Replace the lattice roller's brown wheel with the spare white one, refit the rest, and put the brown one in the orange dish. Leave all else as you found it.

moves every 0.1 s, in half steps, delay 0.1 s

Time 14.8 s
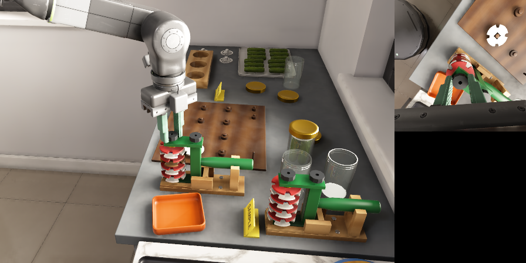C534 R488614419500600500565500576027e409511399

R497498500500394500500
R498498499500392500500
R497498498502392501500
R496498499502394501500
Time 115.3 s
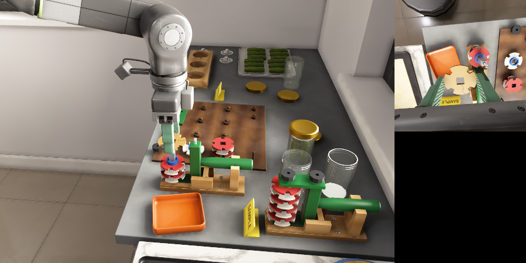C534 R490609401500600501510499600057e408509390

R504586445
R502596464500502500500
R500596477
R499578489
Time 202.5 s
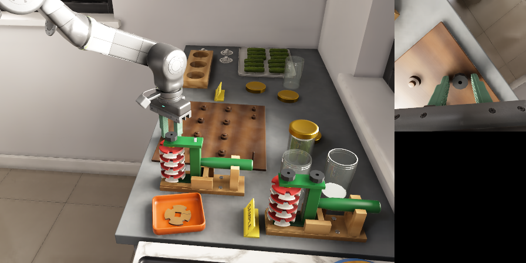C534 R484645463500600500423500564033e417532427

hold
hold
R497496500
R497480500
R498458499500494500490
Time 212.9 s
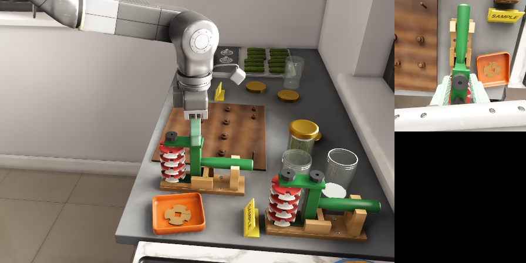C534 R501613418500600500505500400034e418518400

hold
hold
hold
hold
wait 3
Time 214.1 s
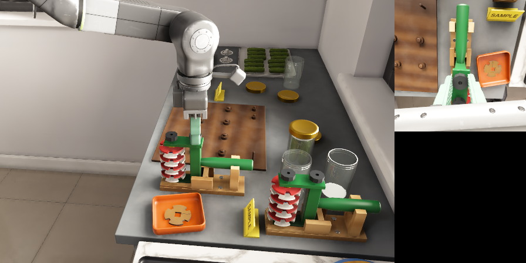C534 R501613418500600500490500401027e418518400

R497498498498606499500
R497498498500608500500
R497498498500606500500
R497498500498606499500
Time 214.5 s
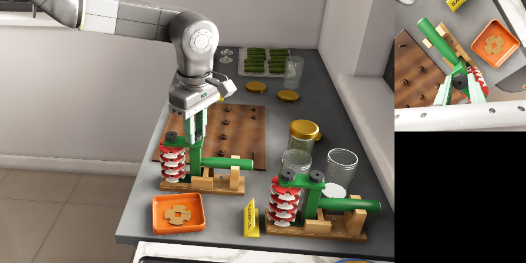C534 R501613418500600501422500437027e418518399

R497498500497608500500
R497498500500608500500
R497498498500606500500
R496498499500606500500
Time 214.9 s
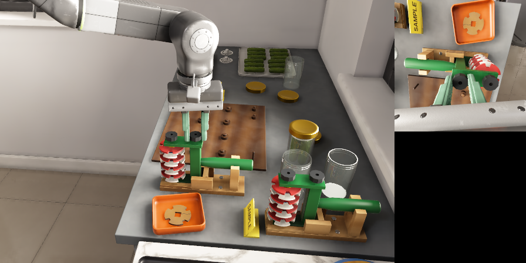C534 R501614418500600500401500513027e418518400

R497498500500608500500
R497498500499608502500
R497498500499608502500
R497498500500606500500
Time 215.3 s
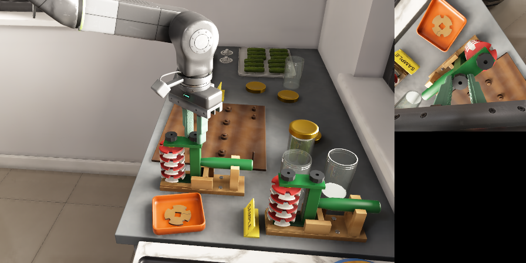C534 R501614418500600500441500581027e418518400

R498498499500606500500
R498498499500608500500
R497498500498608499500
R497498500498606499500
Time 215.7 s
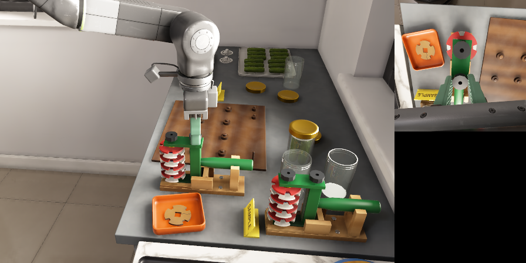C534 R502614418500600500517500598027e418518400

R496498499500606500500
R497498498500608500500
R497498498500608500500
R497498500500608500500
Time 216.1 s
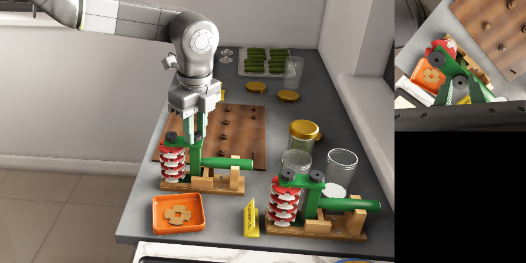C534 R501614418500600500583500556027e418518400

R497498500499608502500
R497498500499606502500
R497498500500606500500
R496498499500608500500
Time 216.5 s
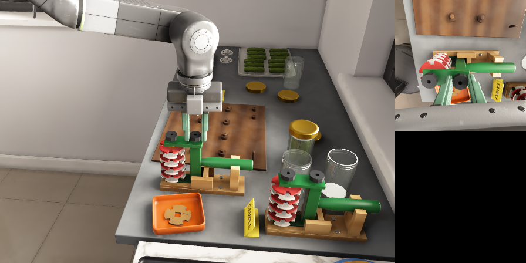C534 R501614418500600500598500479027e418518400

R496498499500608500500
R497498500500582500500
R497498500500540500500
hold
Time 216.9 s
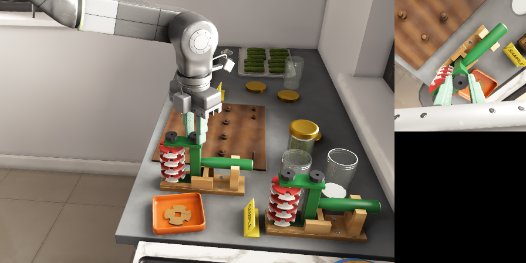C534 R501614418500600500563500423027e418518400

hold
R498498499500500500510
R498498499500500500507
hold
hold
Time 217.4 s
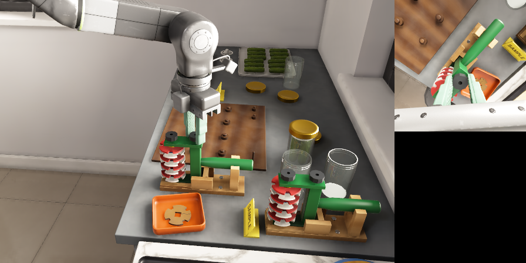C534 R502614418500600500562500422037e418518400

R496498499500492500500
R496498499500456500500
R497496500500416500500
R497498500500396500500
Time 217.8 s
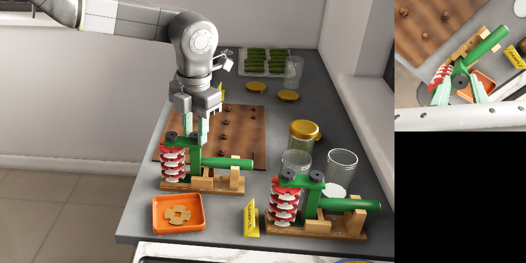C534 R501614418500600500584500446034e418518400

R497498500500392500500
R497498500500392500500
R498498499500394500500
R498498499500394500500
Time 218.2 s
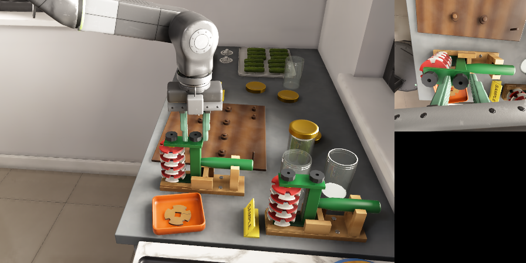C534 R501614418500600500597500523034e418518400

R498498499502392501500
R497498500502392501500
R496498499500394500500
R496498499500394500500
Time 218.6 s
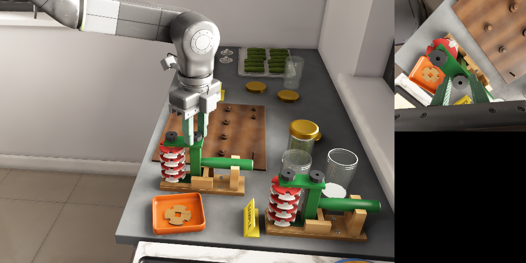C534 R501614418500600500550500586034e418518400

R497498500500392500500
R498498499500392500500
R497498500500394500500
R497498500500394500500
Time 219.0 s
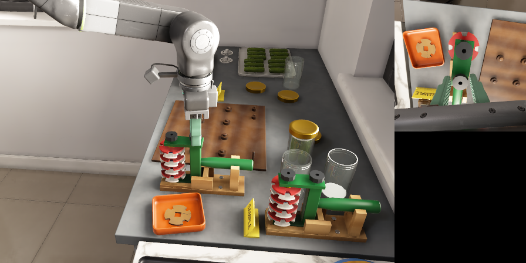C534 R501614418500600500472500596034e418518400

R497498500500392500500
R498498499500392500500
R498496499502394501500
R498496499502394501500
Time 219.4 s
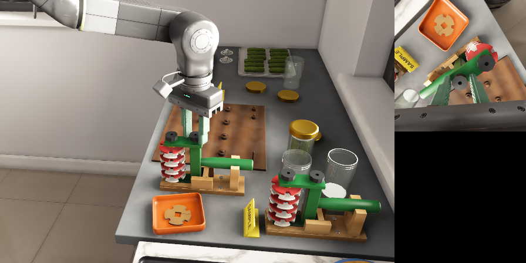C534 R501614418500600500411500546034e418518400

R497498500501394498500
R496500499501392498500
R496498499500392500500
R498498499500394500500
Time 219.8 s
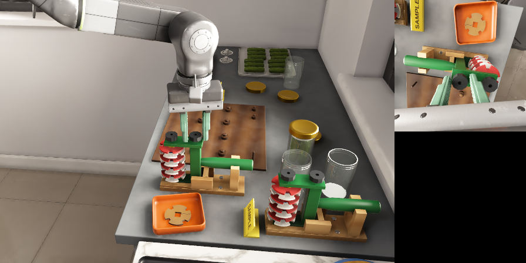C534 R501614418500600500405500468034e418518400

R497498500500394500500
R497498500500392500500
R497498500501392498500
R498498499501394498500
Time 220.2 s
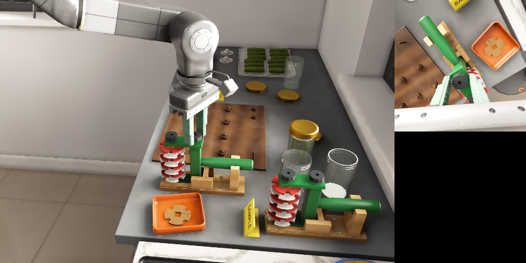C534 R501614418500600500458500409034e418518400

R498498499500402500500
R497498500500438500500
R497498500500478500500
R496496499500496500500
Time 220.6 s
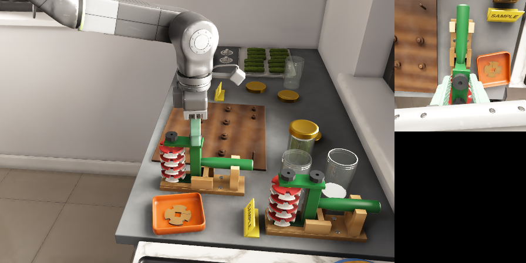C534 R501614418500600500504500400034e418518400

R496498499500500500488
hold
R498498499
hold
hold
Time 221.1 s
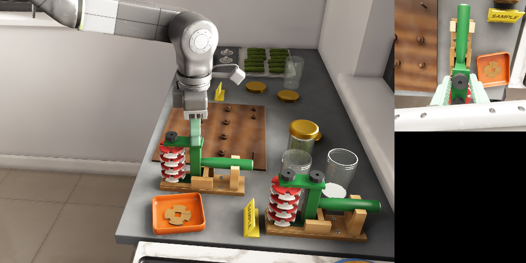C534 R501614418500600500504500400026e418518400

R497498500500500500493
R497498500500508500500
R497498500500544500500
R497498500500584500500
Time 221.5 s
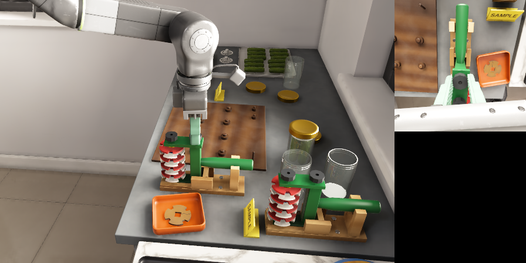C534 R501614418500600500490500400026e418518400

R498498499500604500500
R498498499500608500500
R497498500498608499500
R497498500498606499500
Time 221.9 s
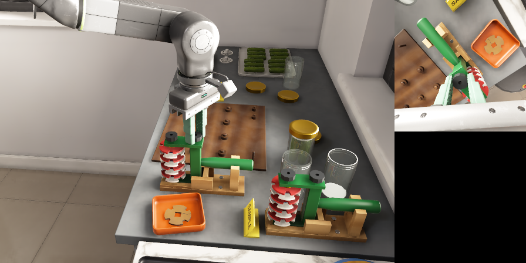C534 R501614418500600500422500437025e418518400

R497498498498606499500
R497498498500608500500
R496498499500608500500
R497498500498606499500
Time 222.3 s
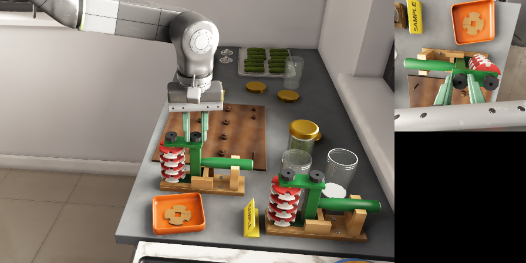C534 R501614418500600500401500513025e418518400

R497498500498606499500
R498498499500608500500
R498498499500608500500
R497498500498608499500
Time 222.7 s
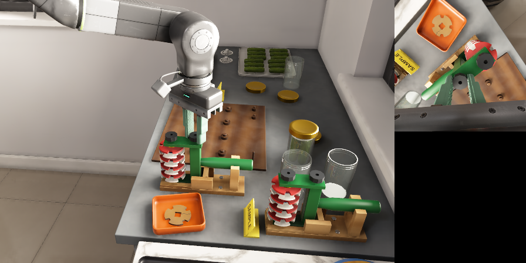C534 R502614418500600500441500581025e418518400

R496498499498606499500
R496498499500606500500
R497498498500608500500
R497498500499608502500
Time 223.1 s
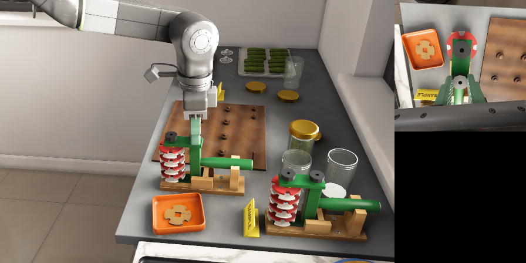C534 R501614418500600500517500598025e418518400

R497498500499606502500
R496498499500606500500
R496498499500608500500
R497498500499608502500
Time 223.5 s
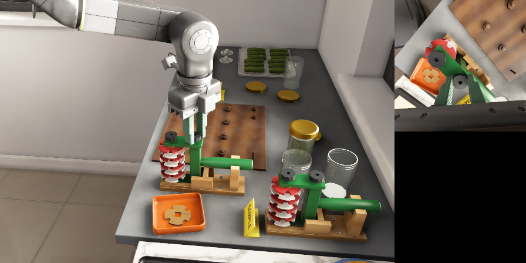C534 R501614418500600500583500556025e418518400

R497498500499608502500
R496498499500606500500
R497498498500606500500
R498498499502608501500
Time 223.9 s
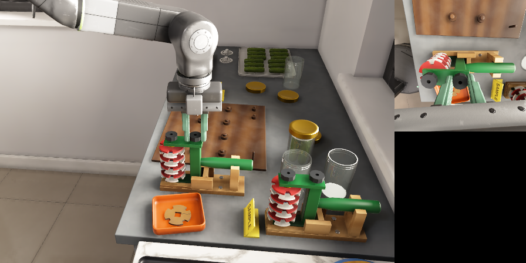C534 R501614418501600500598499479025e418518400

R497498500500608500500
R497498500499600502500
R496498499500562500500
R497498500500522500500
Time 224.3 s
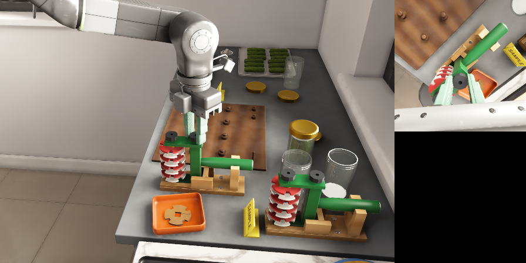C534 R501614418500600500563500423025e418518400

hold
R497498500500500500500
R498498499500500500510
R498498499500500500508
hold
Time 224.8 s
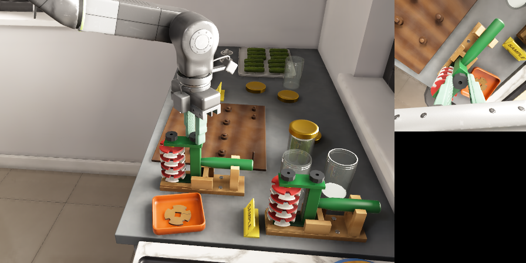C534 R501614418500600500562500422025e418518400

hold
hold
hold
R496498499500492500500
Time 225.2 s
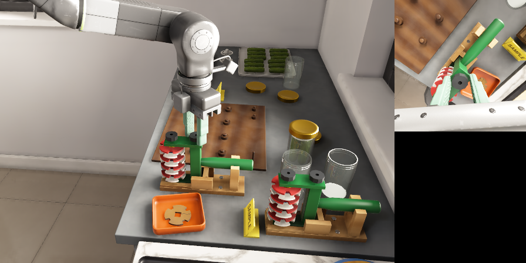C534 R502614418500600500562500422033e418518400

R496498499500456500500
R497498500501416498500
R497498500503398500500
R497498500502394501500
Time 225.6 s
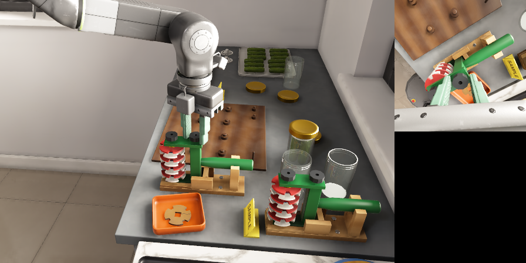C534 R501614418500600501593500463033e418518400

R498498499500394500500
R497498500500394500500
R496498499500394500500
R497498500500392500500
